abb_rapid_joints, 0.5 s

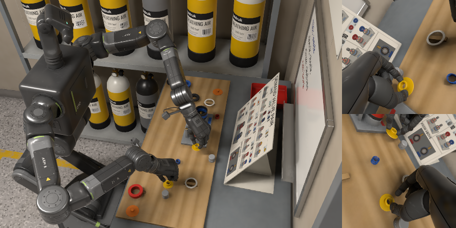R joints 74 59 -80 113 66 -53 22, 477 -190 879, 0 0 -100, 81 59 0, 6, tips 15 31 125, 15 62 126, 7 44 74, -10 40 66, -22 39 59. L joints 107 16 -119 85 78 -36 45, 564 -19 898, 0 1 -100, -81 59 0, 8, tips 15 -29 124, 16 -61 126, 6 -44 72, -10 -41 64, -22 -40 58. Torso joints 270. Base. Camera 735 -979 2049, -19 68 -70, 97 23 -5
T_ROB_R: MoveAbsJ [74.4,58.8,-80.0,112.9,65.6,-53.1,22.1], vmax, fine, tool0;
T_ROB_R: g_MoveTo 6.4;
T_ROB_R: Set_thumb [15.1,31.2,124.7];
T_ROB_R: Set_index [15.3,61.8,125.7];
T_ROB_R: Set_middle [6.6,43.6,73.9];
T_ROB_R: Set_ring [-9.7,40.2,66.1];
T_ROB_R: Set_little [-21.5,39.5,59.1];
T_ROB_L: MoveAbsJ [106.6,15.6,-119.4,85.0,78.2,-35.8,45.2], vmax, fine, tool0;
T_ROB_L: g_MoveTo 8.5;
T_ROB_L: Set_thumb [14.6,-29.0,124.4];
T_ROB_L: Set_index [15.7,-61.2,125.9];
T_ROB_L: Set_middle [6.1,-43.9,71.6];
T_ROB_L: Set_ring [-9.7,-40.8,63.6];
T_ROB_L: Set_little [-21.7,-39.7,57.6];
Set_torso [269.6];
Set_base [0.0,0.0,0.0];

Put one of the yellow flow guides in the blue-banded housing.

T_ROB_R: MoveAbsJ [74.3,58.8,-80.0,112.8,65.6,-53.0,22.0], vmax, fine, tool0;
T_ROB_R: g_MoveTo 6.8;
T_ROB_R: Set_thumb [15.1,31.4,124.6];
T_ROB_R: Set_index [14.9,62.3,125.6];
T_ROB_R: Set_middle [6.5,43.6,73.5];
T_ROB_R: Set_ring [-9.8,40.3,65.5];
T_ROB_R: Set_little [-21.3,39.5,59.2];
T_ROB_L: MoveAbsJ [113.4,30.5,-118.7,94.0,86.5,-38.2,32.7], vmax, fine, tool0;
T_ROB_L: g_MoveTo 0.0;
T_ROB_L: Set_thumb [14.8,-32.7,123.5];
T_ROB_L: Set_index [16.2,-57.6,125.1];
T_ROB_L: Set_middle [6.0,-43.7,71.8];
T_ROB_L: Set_ring [-9.7,-40.9,63.5];
T_ROB_L: Set_little [-21.4,-39.2,58.1];
Set_base [-0.1,0.0,0.0];
